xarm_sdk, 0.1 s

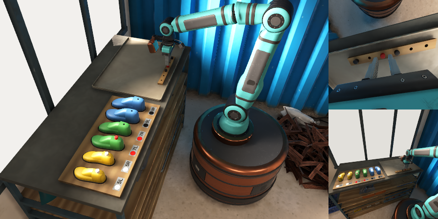R 512 -33 54, 0 1 -100, -6 100 1, 28. Camera 61 1299 1025, 24 -68 -70, -94 -34 1
arm.set_servo_cartesian([511.7, -33.3, 54.5, 179.6, -0.2, -176.4])
arm.set_gripper_position(219)

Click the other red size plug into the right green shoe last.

arm.set_servo_cartesian([512.0, -35.7, 51.0, 180.0, -0.2, -176.4])
